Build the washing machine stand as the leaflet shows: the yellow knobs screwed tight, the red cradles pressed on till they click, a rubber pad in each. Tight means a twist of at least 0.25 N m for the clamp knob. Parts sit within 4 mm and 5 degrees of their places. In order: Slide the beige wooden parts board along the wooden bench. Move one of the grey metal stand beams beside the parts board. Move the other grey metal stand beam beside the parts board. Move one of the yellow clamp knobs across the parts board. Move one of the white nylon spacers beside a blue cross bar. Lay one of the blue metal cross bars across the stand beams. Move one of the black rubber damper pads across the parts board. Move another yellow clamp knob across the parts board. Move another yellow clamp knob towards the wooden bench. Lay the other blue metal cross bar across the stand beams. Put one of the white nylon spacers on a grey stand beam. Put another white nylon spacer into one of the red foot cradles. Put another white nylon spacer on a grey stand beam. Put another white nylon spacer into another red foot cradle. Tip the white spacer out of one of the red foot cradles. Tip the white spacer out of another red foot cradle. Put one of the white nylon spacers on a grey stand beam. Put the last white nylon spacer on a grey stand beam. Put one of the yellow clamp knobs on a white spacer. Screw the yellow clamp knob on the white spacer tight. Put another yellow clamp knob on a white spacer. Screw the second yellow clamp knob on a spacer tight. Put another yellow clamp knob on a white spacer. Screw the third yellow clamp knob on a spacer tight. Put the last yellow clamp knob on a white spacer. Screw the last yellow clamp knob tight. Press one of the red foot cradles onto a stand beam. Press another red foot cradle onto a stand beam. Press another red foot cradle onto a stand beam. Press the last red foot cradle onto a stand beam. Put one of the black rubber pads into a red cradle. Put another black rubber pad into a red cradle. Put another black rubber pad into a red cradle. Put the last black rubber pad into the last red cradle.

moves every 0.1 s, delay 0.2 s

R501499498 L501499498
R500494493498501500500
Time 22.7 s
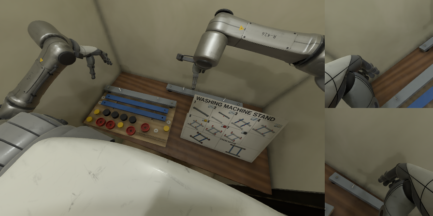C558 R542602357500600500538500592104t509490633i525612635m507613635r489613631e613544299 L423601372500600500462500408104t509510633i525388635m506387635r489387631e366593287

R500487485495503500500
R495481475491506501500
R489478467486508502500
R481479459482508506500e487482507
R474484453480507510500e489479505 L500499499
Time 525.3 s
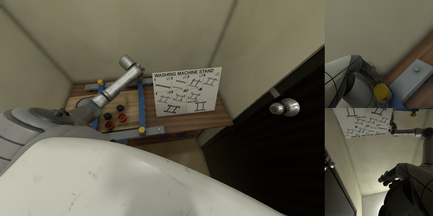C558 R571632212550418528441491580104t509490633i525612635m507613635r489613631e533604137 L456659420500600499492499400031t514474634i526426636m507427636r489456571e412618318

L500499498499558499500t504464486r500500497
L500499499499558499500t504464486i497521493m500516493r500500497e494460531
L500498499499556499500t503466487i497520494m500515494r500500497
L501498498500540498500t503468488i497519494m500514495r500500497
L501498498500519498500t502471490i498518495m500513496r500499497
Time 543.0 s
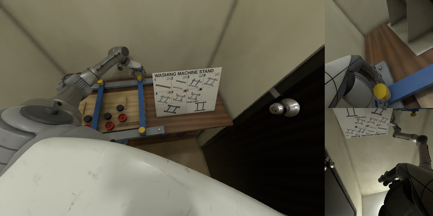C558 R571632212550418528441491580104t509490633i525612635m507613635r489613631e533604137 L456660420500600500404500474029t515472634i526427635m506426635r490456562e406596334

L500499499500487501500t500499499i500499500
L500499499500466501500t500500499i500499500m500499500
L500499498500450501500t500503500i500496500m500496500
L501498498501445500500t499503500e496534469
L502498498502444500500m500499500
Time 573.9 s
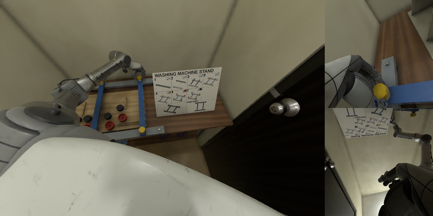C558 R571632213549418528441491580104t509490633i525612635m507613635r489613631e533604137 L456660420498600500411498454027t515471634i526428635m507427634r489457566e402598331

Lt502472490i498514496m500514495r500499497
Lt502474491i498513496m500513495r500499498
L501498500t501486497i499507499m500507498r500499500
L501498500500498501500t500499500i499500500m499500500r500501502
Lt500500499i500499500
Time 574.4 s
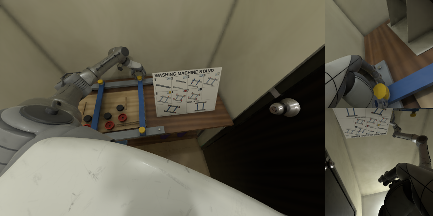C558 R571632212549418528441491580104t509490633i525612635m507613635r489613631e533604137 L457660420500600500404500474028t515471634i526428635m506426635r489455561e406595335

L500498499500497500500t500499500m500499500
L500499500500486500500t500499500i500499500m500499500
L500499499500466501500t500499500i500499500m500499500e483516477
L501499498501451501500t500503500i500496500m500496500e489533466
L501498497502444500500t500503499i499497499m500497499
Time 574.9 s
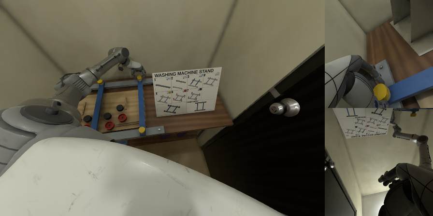C558 R571632212550418528441491580104t509490633i525612635m507613635r489613631e533604137 L456660420499600499406499465033t515474634i526426635m506425635r489456563e404596333

L502498499502442500500m500499500
L502499499502441500500t500502500i499500500r500500503e535544479
L502500499502451500500t500500501i500501501m501501501r500500505
L501500499501473501500m501500500r500500506
Lt500499500r500500505
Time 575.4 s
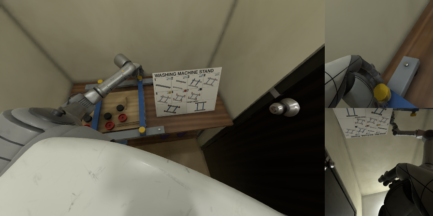C558 R571632213550418528441491580104t509490633i525612635m507613635r489613631e533604137 L457660420500600499474499403039t514477633i525422635m506422635r489456564e408615320

hold
hold
hold
Lt500499500i500502500m500501500
L501499499500502500500t501496500i500506500m500505500
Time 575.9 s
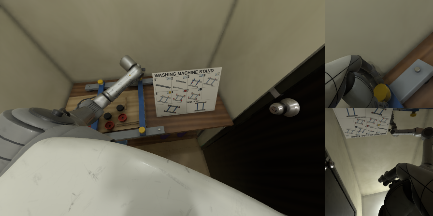C558 R571632212550418528441491580104t509490633i525612635m507613635r489613631e533604137 L456660420500600500498500400038t514476634i525423636m507422635r489456571e414619318

hold
L500499499500506500500t500499500i500505500m500505500
L500499499500525500500t500494499i500505499m500503499
L500500498500545500500t502477493i499512496m500509496r500500498
L500499498500556500500t504462486i498519493m499516493r500500497
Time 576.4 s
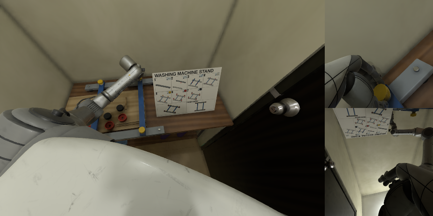C558 R571632212550418528441491580104t509490633i525612635m507613635r489613631e533604137 L456660420500600500494500400032t514475634i526427636m507427635r489456571e413619318

L499499498499558499500t505460483i497521492m499518492r500500497
L500499499499557499500t504461483i496523492r500500497
L500498499499554499500t504462485m500518493r500500497e517471534
L501497499500537498500t504464486i497522493m500517494r500500497
Lt503468488i498521493m500515494r500499497
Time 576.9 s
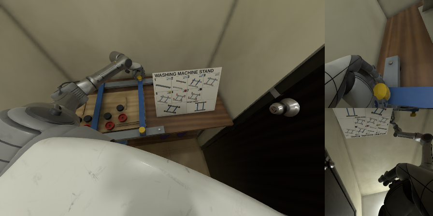C558 R571632213549418528441491580104t509490633i525612635m507613635r489613631e533604137 L457660420498600500417498444027t515471633i526428635m506428634r489456567e402600329

Lt502471490i498517495m500513495r500499497
Lt502475492i497515496m500511496r500499497
Lt501481495i498512497m500509497
Lt500493499i500505499m500504499r500500501
L501498498500499500500t500499500i501500500m500500499
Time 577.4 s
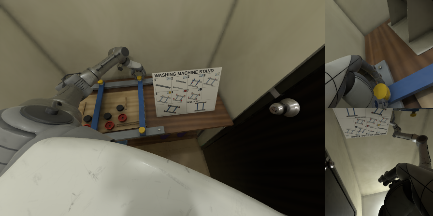C558 R571632212549418528441491580104t509490633i525612635m507613635r489613631e533604137 L456660420500600500404500473028t515471634i526427636m506428635r489455562e406596334

L501498498500498500500t500500499i500499500m500499500
L500499499500495500500
L500499499500478501500t500500499i500499500m500499500
L501499498500459501500t500501500i500497500m500498500e482520473
L501499497500447500500t499504500i500495499m500496499r500501502e494538465
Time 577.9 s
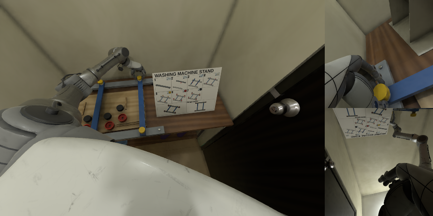C558 R571632212550418528441491580104t509490633i525612635m507613635r489613631e533604137 L456660420500600500405500470032t515474633i526426636m506426635r489455563e405597334

L501498498501443500500t499504501i499496499m500496500r500501505
L501499499502441500500t500502501i499499500m500497500r500501506
L502499500502442501500t500499500
L502499499502459501500t500498500m500501500r500500503
hold
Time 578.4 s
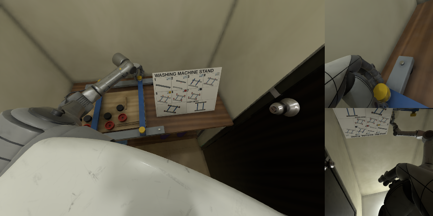C558 R571632213550418528441491580104t509490633i525612635m507613635r489613631e533604137 L456660420500600498463498407041t514478634i526421635m506421635r489456568e406613320

L500500499501496502500
hold
hold
L500499499500501500500i500502500
L501499499500502500500t501496500i500506499m500504500
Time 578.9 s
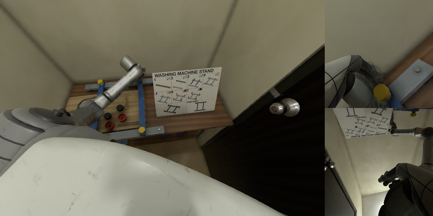C558 R571632213550418528441491580104t509490633i525612635m507613635r489613631e533604137 L456660420500600500498500400038t514476634i526422636m506422635r489456571e414619318

L500499499500503500500
L500498499500506500500t501496500i500505500m500504500
L500499499500525500500t500501500i500499500m500504500
L500499498500545500500t501492498i499503499m500503499
L499498498500556500500t502475493i498510497m500510496r500500498e466460518
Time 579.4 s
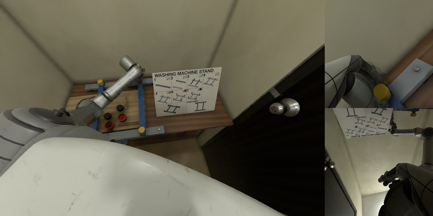C558 R571632212550418528441491580104t509490633i525612635m507613635r489613631e533604137 L456660420500600500493500400032t514474634i526426635m506426635r489456571e413619318

L499498499499558499500t504461485i498518494m500516493r500500497
L499498500499559499500t505459483i498520494m500520492r500500497
L500498500499555498500t504460482i498521493m499520491r500500497
L501497500500536498500t504461483m499521491r500500497
Lt504462484i497519494m499520492r500500497
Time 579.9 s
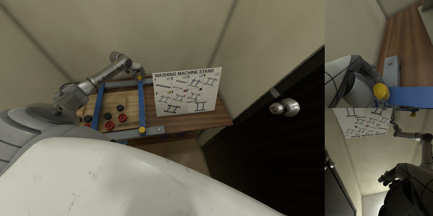C558 R571632213549418528441491580104t509490633i525612635m507613635r489613631e533604137 L457661420498600500417498445028t515471633i526428635m507426635r489456568e402601329

Lt503465486i496517495m500518493r500499497
Lt503468488i497516495m499517493r500499497
Lt502477493i498512497m499513496r500500498
Lt500492498i500504499m500504499r500501501
L501497500500498500500t500500499i501500500m501500500r500501502
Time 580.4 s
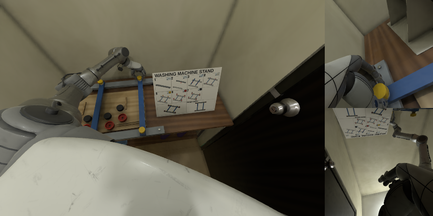C558 R571632212549418528441491580104t509490633i525612635m507613635r489613631e533604137 L456660420500600500404500473028t515471634i526428635m507426635r489455563e406596335

Lt500500499i500499500m500499500
L501498499500494500500t500499500
L500499499500476501500t500499500i499499500m500499500e487511484
L500499499500457501500t500501500i500497500m500497500
L501498498501447500500t500502500i500496500m500496500
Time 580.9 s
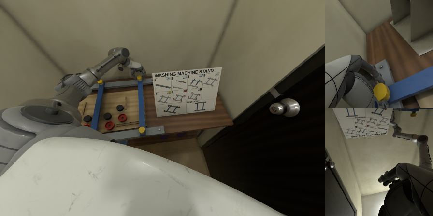C558 R571632212550418528441491580104t509490633i525612635m507613635r489613631e533604137 L456660420499600499406499466033t515474634i527426635m506425635r489456565e405596334

L502498498502445500500i500497499m500497499e505538470
L502499498502443500500t500503500i500499500m500499500r500500502
L502500499502443500500t500501500i499501500m500501500r500500504
L501499499502460501500r500500505
L501500498501482501500r500500504
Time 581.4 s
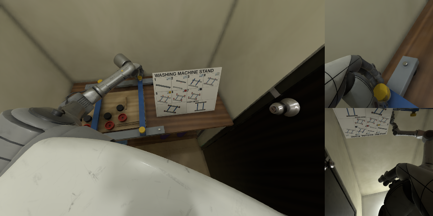C558 R571632213550418528441491580104t509490633i525612635m507613635r489613631e533604137 L456660420501600499473499404039t514476634i527422635m507421635r489456566e405611321

hold
hold
L500499499500500501500r500500501
L501499499i500499500
Lt500498500i500502500m500503500
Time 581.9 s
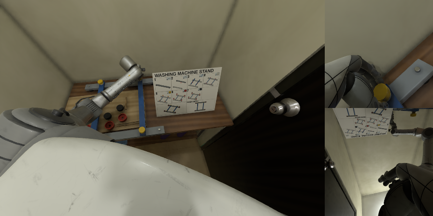C558 R571632212550418528441491580104t509490633i525612635m507613635r489613631e533604137 L456660420500600500498500400038t514476634i526423635m507422635r489456570e412618318

L501499499500501500500t501496500i500504500m500505500
L500499499500502500500m500505500
L500499499500503500500t500497500i500504500m500505500
L500499499500511500500t500501500i500502500m500501500
L500499499500531500500t501488498i499506499m500506498r500500499
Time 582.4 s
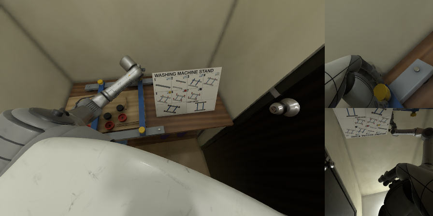C558 R571632212550418528441491580104t509490633i525612635m507613635r489613631e533604137 L456660420500600500496500400032t515474634i526426635m507426635r489456571e412618319

L500499498500549500500t503472491i498513496m500513494r500500497
L500499498500556500500t505458483i497520493m499520491
L500499499499556499500t504461483i497520493r500500497
L500499499499556499500t504460483i497522493m499520492r500500497e505464533
L501498499499551499500t504462484m500519492r500500497
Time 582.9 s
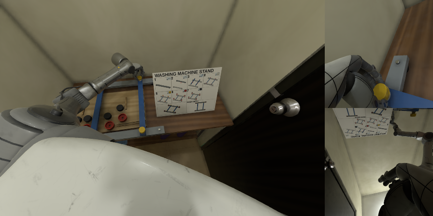C558 R571632213549418528441491580104t509490633i525612635m507613635r489613631e533604137 L457660420498600500434499425027t515471633i526427635m506428635r489456568e401606323

L501497499499532498500t503464486i497521494m501518493r500500497
L501498499499513499500t503468488i497519494m501516494r500499497
Lt502471490i498516495m500514495r500499497
L500498498500500500500t502474492i498514496m499513496r500499497
L501498498t501483495i499509497m500509497r500500499
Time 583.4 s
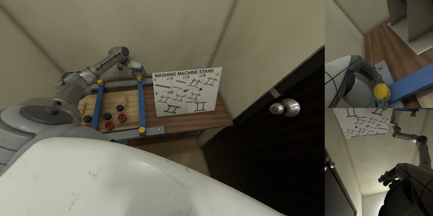C558 R571632212550418528441491580104t509490633i525612635m507613635r489613631e533604137 L456660420500600500403500474027t515471634i526427635m507428635r489456563e406595335

L501498498500499500500t500495499i499503499m500503499r500500501
L501498498500498500500t500499500i500499500m501500500
L500498498500497500500t500500499m500499500
L500499498500492500500t500500499i500499500
L500500498500474501500i500499500m500499500e486512483
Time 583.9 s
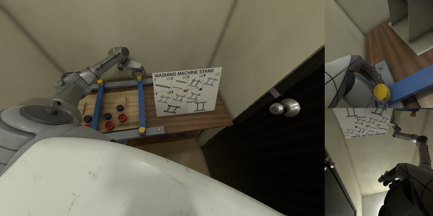C558 R571632212550418528441491580104t509490633i525612635m507613635r489613631e533604137 L457660420500600500404500472031t515474634i526426635m507427636r489455563e405595335

L500499498500456501500t500502500i500497500m500497499e486528470
L501498498501445500500t499504500i500495500m500495499r500501503
L502498499502442500500t499504501m500496499r500501505e511544469
L502498500502441500500t500501501i500499500r500501506
L502499499502445501500i500501500m500501501r500500505
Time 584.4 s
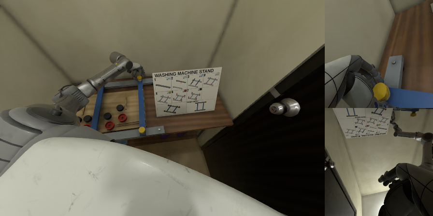C558 R571632212549418528441491580104t509490633i525612635m507613635r489613631e533604137 L456660420500600498439498420039t514476633i526421636m507422635r489456565e401604325

L502499499502464501500i500502500r500500503
L502499499
L500499499501497501500r500500501
L500499499
L500499499500500501500
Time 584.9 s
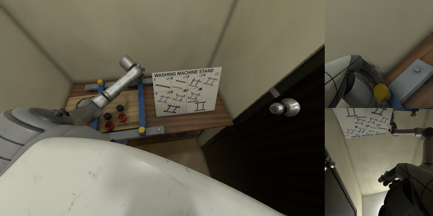C558 R571632212550418528441491580104t509490633i525612635m507613635r489613631e532604137 L456660420500600500498500400038t514477634i526422636m507422636r489457571e412619318

hold
hold
L501499499500501500500t500498500i500502500m500503500
L500499499500502500500t501495500i500505500m500506500
L500499499500502500500t501495500i500505500
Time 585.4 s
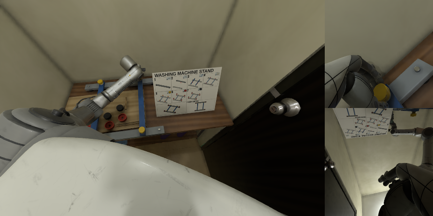C558 R571632212550418528441491580104t509490633i525612635m507613635r489613631e533603137 L456660420500600500498500400038t514477634i526422636m507422636r489456571e413619318

L500499499500506500500t500498500i500505500m500505500
L501499499500525500500t501491498i499504499m500505498
L500499498500545500500t502475493i498511497m500512495r500500497
L499499498500555499500t504462485i498517494m499518491
L499499499499556499500t504464486m499518492r500500497
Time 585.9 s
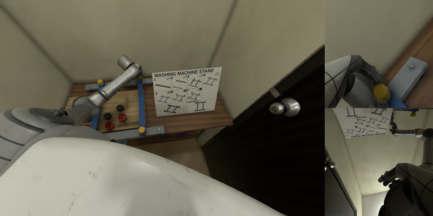C558 R571632213550418528441491580104t509490633i525612635m507613635r489613631e532604137 L456660420499600499474499404030t515474634i526427635m507427636r489456571e409616319

L499499500499556499500t503466487i498516495r500500497e499461532
L500498500499554499500t503467488i497515495m500517493r500500497
L501497500500538498500t503469489i497514496m500516494r500500497
L501497500500517499500t502472490i498513496m500515494r500499497
Lt502474492i498511497m500513495r500499497
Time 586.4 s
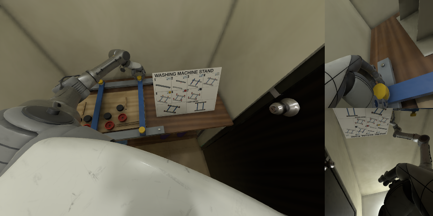C558 R571632213550418528441491580104t509490633i525612635m507613635r489613631e533604137 L456660420499600500406499466028t515471634i526428635m506427635r489456566e403597332

L500498499500501500500t501476492r500499497
Lt501478493i498510497m500512495r500499497
L501498500t501479493
Lt501477493r500499499
Lt501479494m500511496
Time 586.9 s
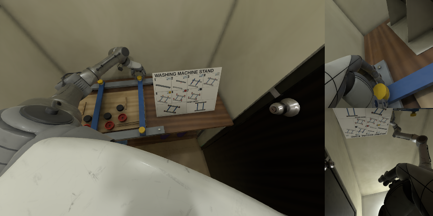C558 R571632212550418528441491580104t509490633i525612635m507613635r489613631e533604137 L456660420500600500404500474028t515472634i526427635m507427635r489455561e406595335

L501497499500499500500t500491498i500504499m500505499
L501497499500498500500t500499500i500499500m500499500r500501500
L501498499500498500500t500501500
L500498499500497500500i500499500m500499500
L500499499500481500500i500499500m500499500
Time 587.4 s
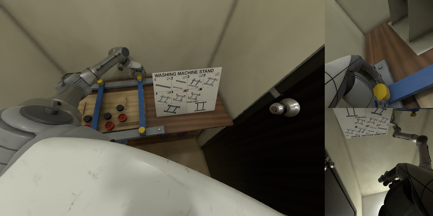C558 R571632212550418528441491580104t509490633i525612635m507613635r489613631e533604137 L456660420500600499404499472031t515474634i526426635m507426636r489455561e406596335

L501499499500460501500t500501500i500498500m500498500e484522473
L501499498501447500500t500503500i499496500m500497500e492537464
L501498498502443500500
L501499498502442500500i500499500r500501503
L502499499502442501500r500501506
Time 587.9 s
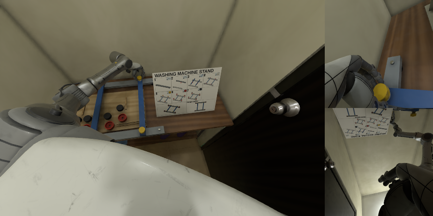C558 R571632212549418528441491580104t509490633i525612635m507613635r489613631e533604137 L456660420500600498435499424037t514476634i525423635m507423636r489455561e402603326

L502500499501457501500t500499500r500500507
L502499499501480501500r500501506
Lr500500505
hold
Lr500500502
